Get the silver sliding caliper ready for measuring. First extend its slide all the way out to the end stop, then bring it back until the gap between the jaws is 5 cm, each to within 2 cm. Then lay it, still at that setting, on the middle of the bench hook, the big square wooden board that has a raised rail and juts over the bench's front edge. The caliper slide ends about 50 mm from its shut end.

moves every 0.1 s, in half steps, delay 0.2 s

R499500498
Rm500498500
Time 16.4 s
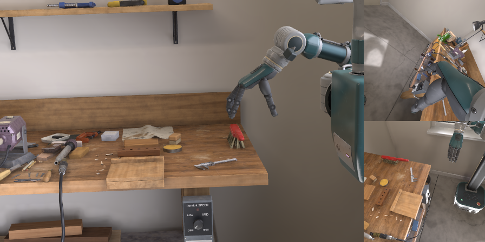C512 R549585664499600500400499499096t515488623i521606624m504606625r487607622l472604602e648561684

Ri498500500m500481499r500489501l500498501
Ri496500500m500456485r500458494l502476507
Ri495500500m502445462r502437467l506446496
Rm502460457r503450448l507440468
Ri498500500m502483470l505463455
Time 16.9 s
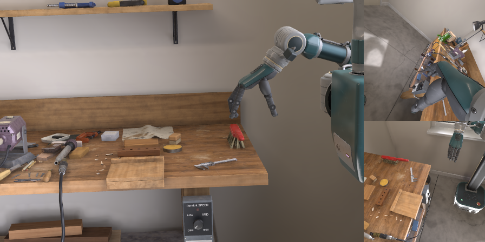C512 R549585664499600500400499499085t515488623i518605624m504571617r487576620l473588608e649561684

Rl501489465
Rm500499494l500500486
Ri500499500m500500495r500501495l500501494
R496502507500502500500t500506501i500494501
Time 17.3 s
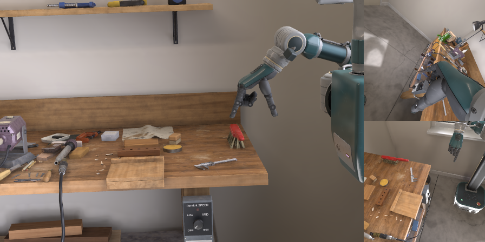C512 R549585664499600500400499499071t515488623i515605624m506543579r490539571l478538564e649561684

R490506524500504500500t500511501i500489501
R482512547500508500500t500512501i500486498
R476518567500512500500t500511499i500486492
R471522581500514500500t500511493i500486485
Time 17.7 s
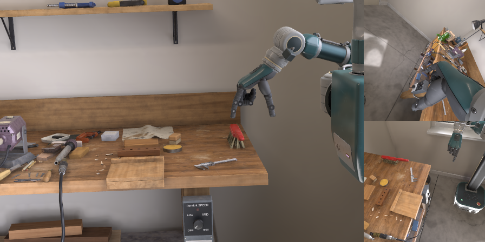C512 R548586667499600500400499501058t515496624i516596625m506543574r490540566l479539560e649561684

R469526588500516500500t500513485i500489486e486500510
R468528592502516499500t500510484i501490491e481500514
R468530592502516501500t501509489i502490497e479502514
R468532592502516501500t501511495i501491499e475498515
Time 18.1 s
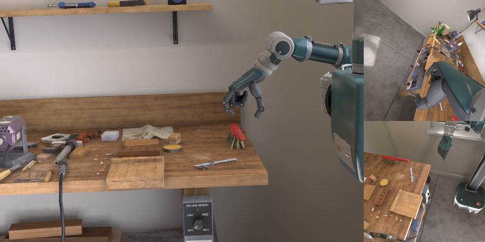C512 R542591685500600499401500511033t516513614i516577609m506543574r490540566l479539560e646560686

R469534590501516502500t501510499e471498516
R469536590500516500500t501510500i500495500e470504519
R469538590502516499500t501507500
R469542588502516499500t500496499r500500499
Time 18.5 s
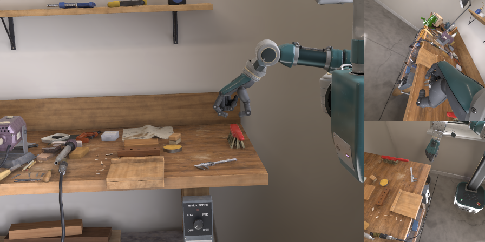C512 R536599706499600499403500523014t517526607i517567608m506543574r490540566l479539560e640560690

R470546585502516501500t500498498i501495498m500500498r500500497l500500498
R472552583501516502500t500501500i500499500m500501500r499500500l501500500
R473556580501516502500t500503500m500500501r500500501
R474562576502518501500t501504501l500500501
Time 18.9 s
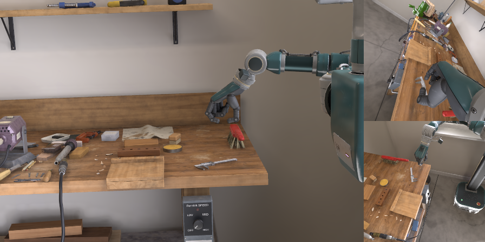C512 R530608725500600500406500534011t517527606i518563607m506543573r490540565l479539559e632560694

R474568570502518499500t500501499i500498499m501500500
R479572556502514499500t500501500i500499500m500501500e454512515
R485572542501512502500i500501500e460516513
R491562526501508502500i500501500
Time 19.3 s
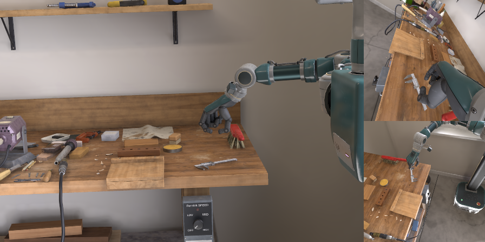C512 R526622740500600500410500544009t517530606i518563607m507544574r490540566l478539560e622561697

R496550514
R499538502m500499500
R500526500
R499512496
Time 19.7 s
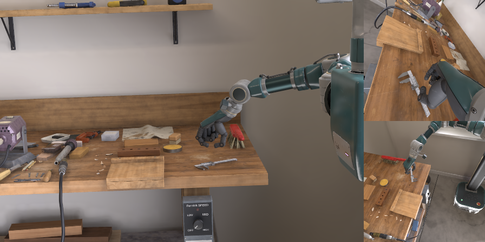C512 R525634744500600500412500547009t517530606i518564607m506544574r490540566l478539560e618563699

hold
hold
R501498498
hold
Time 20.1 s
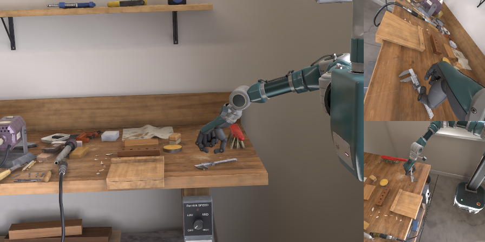C512 R524635744500600500412499547009t517530606i518564607m506543574r490540566l478539560e617563699

R501502498t500505500i500495500
R501506498
R503510497
R503510497t500502500i500495500
R501510498
